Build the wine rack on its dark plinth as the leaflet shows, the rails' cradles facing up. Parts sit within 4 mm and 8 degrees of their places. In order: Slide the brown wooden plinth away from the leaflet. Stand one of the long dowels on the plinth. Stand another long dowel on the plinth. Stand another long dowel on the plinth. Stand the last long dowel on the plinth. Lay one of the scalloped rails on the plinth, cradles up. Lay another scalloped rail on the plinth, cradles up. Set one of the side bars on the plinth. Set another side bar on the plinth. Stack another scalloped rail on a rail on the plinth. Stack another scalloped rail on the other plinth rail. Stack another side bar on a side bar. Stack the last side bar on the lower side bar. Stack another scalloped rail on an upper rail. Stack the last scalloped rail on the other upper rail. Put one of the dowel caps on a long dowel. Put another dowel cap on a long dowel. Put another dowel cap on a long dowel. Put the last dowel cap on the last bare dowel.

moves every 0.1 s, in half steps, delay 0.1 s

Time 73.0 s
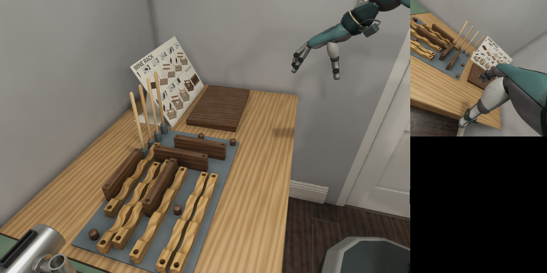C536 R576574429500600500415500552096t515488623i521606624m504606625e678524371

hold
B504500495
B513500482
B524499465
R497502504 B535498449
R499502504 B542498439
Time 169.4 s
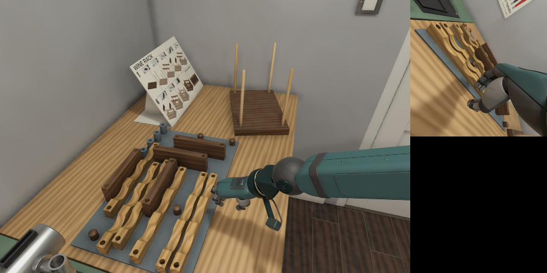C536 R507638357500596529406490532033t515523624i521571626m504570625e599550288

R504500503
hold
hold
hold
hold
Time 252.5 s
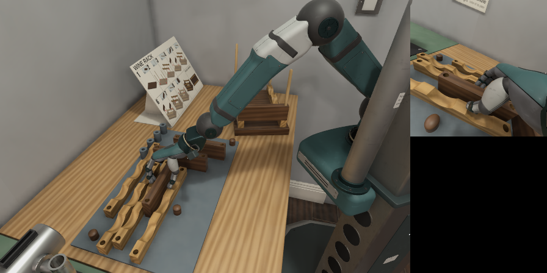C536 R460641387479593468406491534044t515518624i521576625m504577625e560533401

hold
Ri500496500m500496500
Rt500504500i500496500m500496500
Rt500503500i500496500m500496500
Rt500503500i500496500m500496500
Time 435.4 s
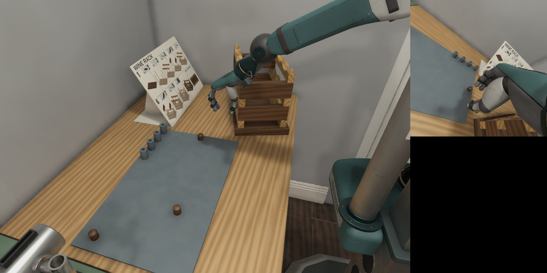C536 R507609434501600500416501555040t515520625i521574626m504574625e597519379

R452574562502504502500
R451576559502504502500
R451576559502504502500
R453572560
R460560551502502502500
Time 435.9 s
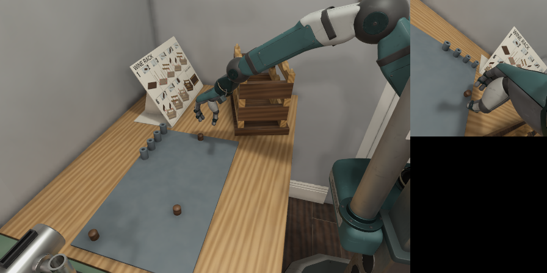C536 R495627448501600500418501557040t515520625i521574626m504574625e583531391

R470546536500502502500
R485524520
R495508507
hold
hold
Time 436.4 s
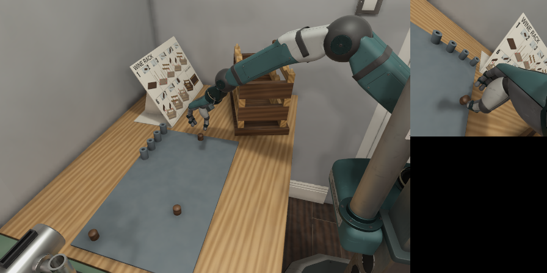C536 R488637457500600500419500559040t515520625i521574626m504574625e576542397

R502518500500500500500
R502534500
R500540500
R500538500
R500536500
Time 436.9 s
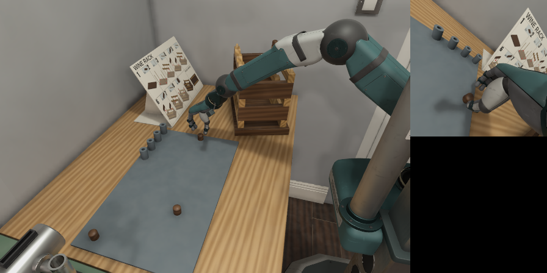C536 R488643457500600500419500559040t515520625i521574626m504574625e574544398

R500532500
R500520500
hold
hold
Rt500507500i500494500m500495500
hold
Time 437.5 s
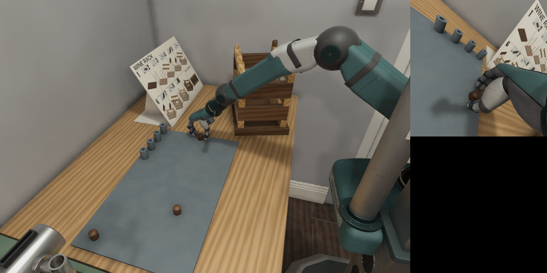C536 R488650457500600500419500559039t515520625i521574626m504574625e573548400

Rt500507500i500494500m500495500
Rt500506500i500494500m500495500
Rt500505500i500494500m500495500
Rt500505500i500494500m500495500
Rt500506500i500494500m500495500
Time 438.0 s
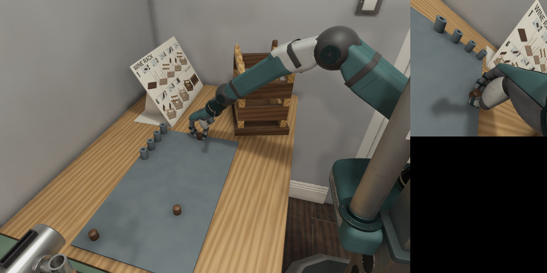C536 R488650457500600500419500559021t515529625i521565626m504566625e573548400

Rt500501499i500499499m500495500
Rt500505498i500496498m500499499
Rt501511497i499493498m500499499
Rt501515496i499492498m500498498
hold
